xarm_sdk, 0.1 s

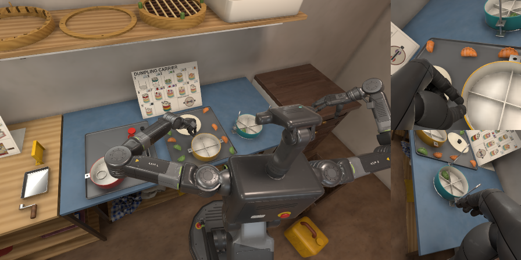R 370 -446 272, 0 0 -100, 34 94 0, 96, tips 15 -12 123, 21 106 124, 4 106 125, -13 107 122, -28 104 102. L 408 223 106, -15 -27 -95, -86 50 0, 0, tips 15 -39 124, 17 -53 126, 6 -43 74, -10 -40 66, -21 -39 60. Base. Camera -262 324 985, 62 -10 -78, -9 -99 5
right.set_servo_cartesian([370.4, -445.6, 271.8, 179.9, 0.0, 160.0])
right.set_gripper_position(850)
right.move_thumb(15.1, -12.1, 123.1)
right.move_index(21.1, 105.7, 124.2)
right.move_middle(4.0, 106.3, 125.3)
right.move_ring(-12.5, 106.7, 121.6)
right.move_little(-28.1, 104.4, 102.2)
left.set_servo_cartesian([407.8, 223.0, 106.5, -179.8, -18.2, -120.3])
left.set_gripper_position(0)
left.move_thumb(14.9, -38.7, 124.2)
left.move_index(16.6, -53.2, 126.0)
left.move_middle(6.5, -43.3, 74.5)
left.move_ring(-9.5, -40.1, 65.7)
left.move_little(-21.4, -39.2, 59.8)
base.move(0.0, 0.0, 0.0)

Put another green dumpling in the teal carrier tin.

right.set_servo_cartesian([370.5, -445.8, 271.7, 180.0, 0.0, 160.0])
right.move_thumb(14.9, -12.0, 123.1)
right.move_ring(-12.6, 106.7, 121.6)
right.move_little(-28.2, 104.3, 102.2)
left.set_servo_cartesian([402.2, 252.4, 99.7, -179.8, -18.1, -124.4])
left.set_gripper_position(132)
left.move_thumb(14.9, -23.6, 124.2)
left.move_index(14.5, -70.2, 125.0)
left.move_middle(6.5, -43.3, 74.6)
left.move_ring(-9.6, -40.0, 65.8)
left.move_little(-21.3, -39.3, 60.0)
base.move(0.1, -0.1, 0.0)
